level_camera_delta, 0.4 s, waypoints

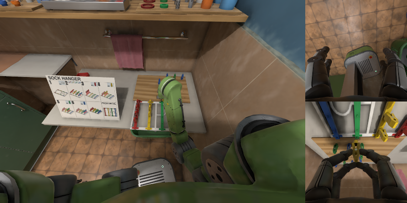R 79 521 423, 3 85 53, -100 0 5, 11, tips 19 -13 145, 18 14 145, -18 5 142, -18 -5 142. L -441 784 -110, 0 100 0, 23 0 97, 126, tips 18 74 147, 18 -74 147, -18 -74 147, -18 74 147. Base. Head -12 54. Camera 1468, 0 81 58, 100 0 0

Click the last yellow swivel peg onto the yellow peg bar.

R411514386499500500489t500525486i500465479m500473483r500527482 L500500500500500500500
